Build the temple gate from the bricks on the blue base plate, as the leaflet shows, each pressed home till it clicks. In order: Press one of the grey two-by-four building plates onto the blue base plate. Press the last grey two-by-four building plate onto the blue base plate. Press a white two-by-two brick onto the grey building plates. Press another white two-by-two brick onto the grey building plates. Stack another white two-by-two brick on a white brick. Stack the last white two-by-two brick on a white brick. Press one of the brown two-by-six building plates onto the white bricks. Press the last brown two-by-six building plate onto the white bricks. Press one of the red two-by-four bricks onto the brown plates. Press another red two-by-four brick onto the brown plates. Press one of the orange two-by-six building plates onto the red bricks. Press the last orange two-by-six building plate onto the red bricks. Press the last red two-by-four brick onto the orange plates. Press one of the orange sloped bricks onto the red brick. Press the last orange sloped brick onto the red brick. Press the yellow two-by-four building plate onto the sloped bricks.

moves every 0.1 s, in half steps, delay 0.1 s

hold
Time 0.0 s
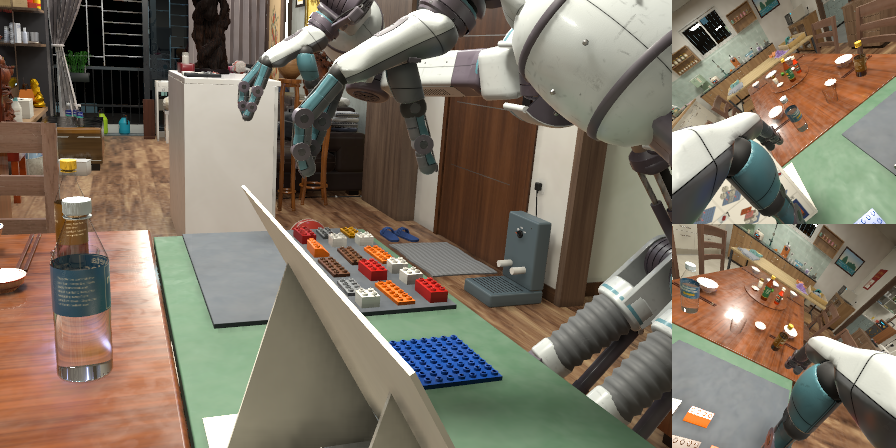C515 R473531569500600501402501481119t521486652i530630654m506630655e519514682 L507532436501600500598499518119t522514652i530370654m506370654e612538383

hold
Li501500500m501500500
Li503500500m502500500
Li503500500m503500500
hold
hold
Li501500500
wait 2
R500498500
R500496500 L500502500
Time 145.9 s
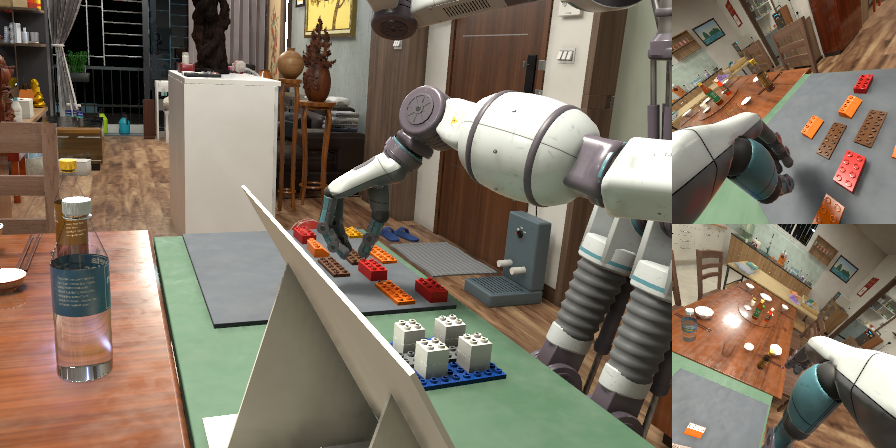C515 R473474569500600501402501481119t521486652i530630654m506630655e531474671 L508581517502600502599498488011t521458653i533426655m509426655e613535429

L468508599496444501500e445560647
L473518589494454500500e455544631
L480524568496468499500e470528600
L488534542497484500500
L494534523499494501500
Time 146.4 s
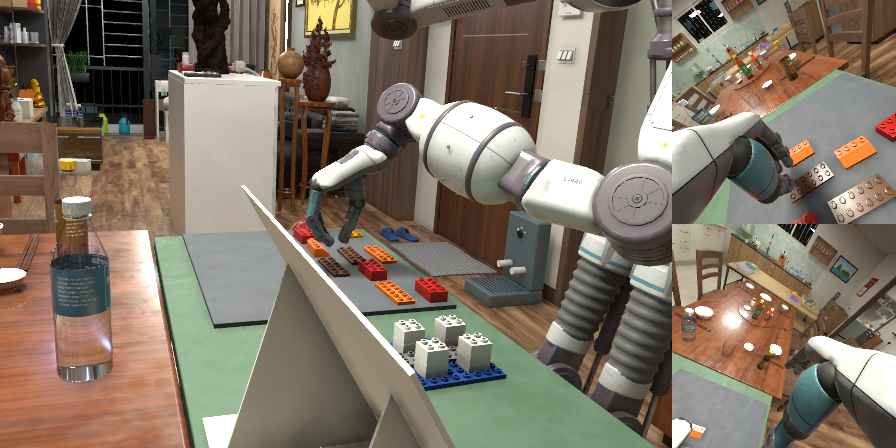C515 R473474570500600501402500481119t521486652i530630654m506630655e531474671 L500583540502600501595498532011t521458653i533426655m509426655e601549463

L500526508
L500514500
hold
L500502500
hold
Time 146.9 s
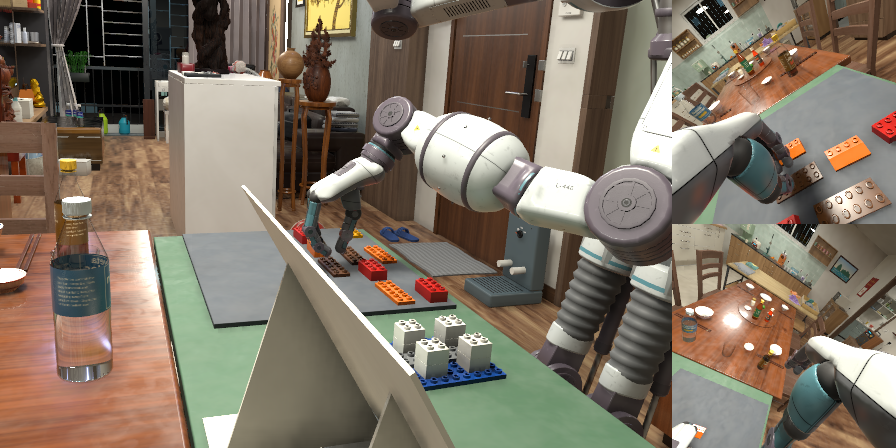C515 R473474569500600501402501481119t521486652i530630654m506630655e531474671 L499588543501600501594499534011t521458653i533426655m509426655e602551467

hold
L503500497
L506502494
L506506494
L503510497
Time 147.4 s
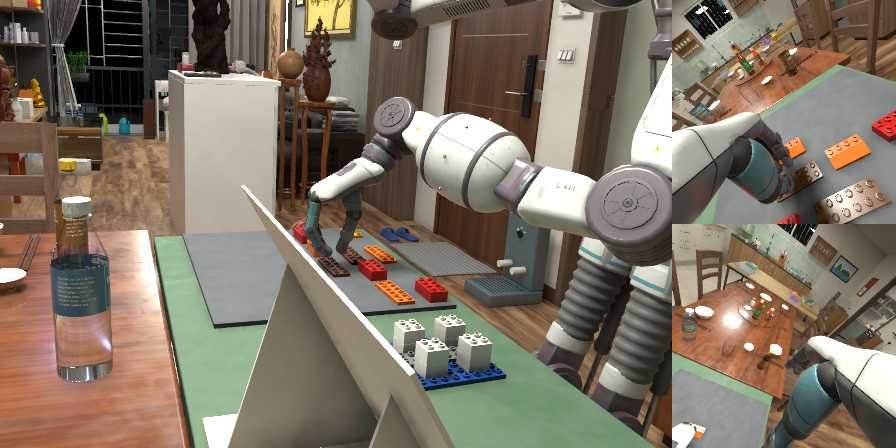C515 R473474570500600501402501481119t521486652i530630654m506630655e531474671 L500589543501600501594499534011t521458653i533426655m509426655e602551467

L500516500
L500522500
L500520500
L500516500
L500510500
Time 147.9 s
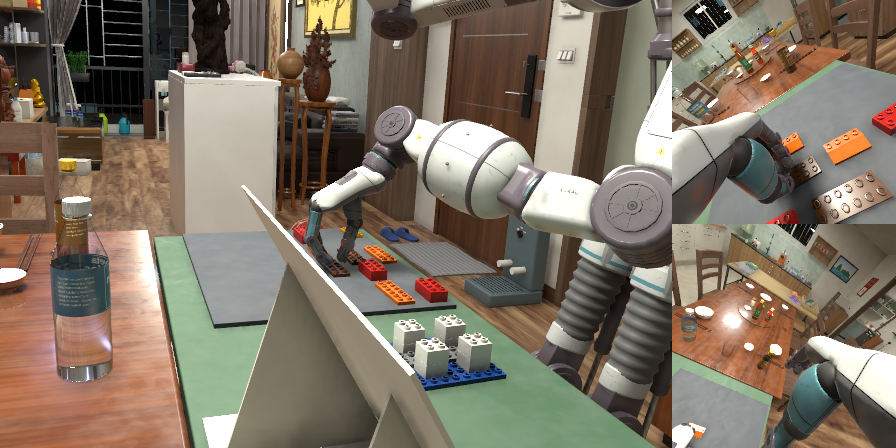C515 R473474570500600501402501481119t521486652i530630654m506630655e531474671 L500593542501600501594498534011t521458653i533426655m509426655e604552467

L500506500
hold
hold
Lt500496500i500504500m500504500
Lt500494500i500506500m500505500
Li500506500m500505500
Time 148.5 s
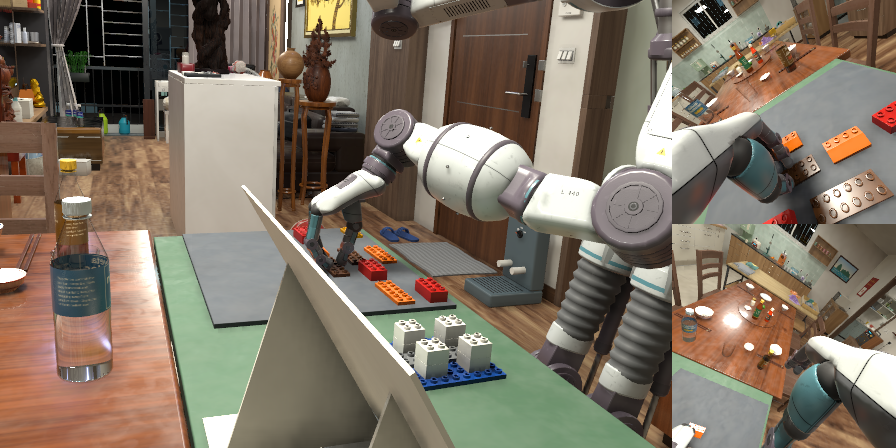C515 R473474570500600501402501481119t521486652i530630654m506630655e531474671 L500594542501600501594498534009t521457653i533428655m509428655e604552467

L500504500t500494500i500507500m500500499
Lt500499499i500502499m500502499
Lt501493498i499503498m500504498
Lt501488495i499504497m499507497
Lt502485495i499507497m499508496
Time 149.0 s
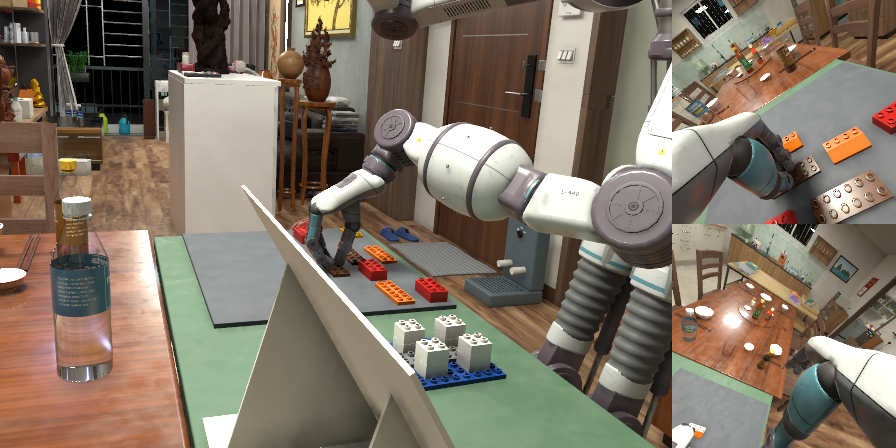C515 R473474570500600501402501481119t521486652i530630654m506630655e531474671 L500594542501600501594499534003t521454653i533433655m510429655e604552467

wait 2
L500502500
L500498500
L500490500
L500480500
L500474500e489494494
L501474499
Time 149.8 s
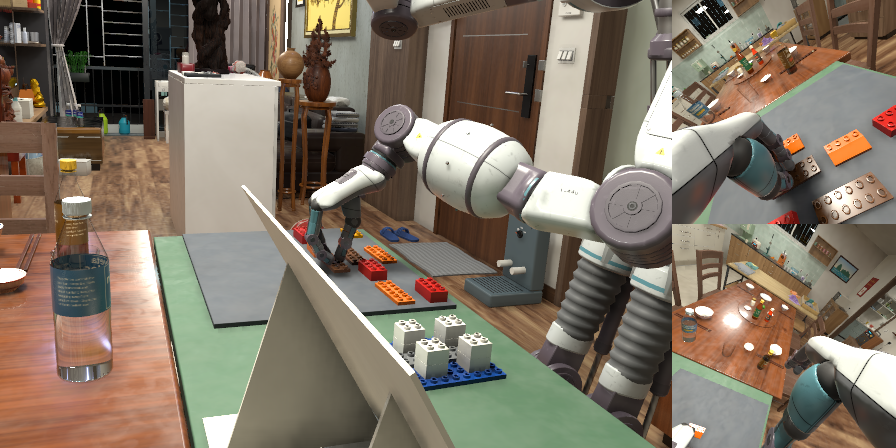C515 R473474570500600501402500481119t521486652i530630654m506630655e531474671 L500591542501600501594499534003t521454653i534433654m509429655e604552467

L500476500
L500480500
L500488500
L500496500
hold
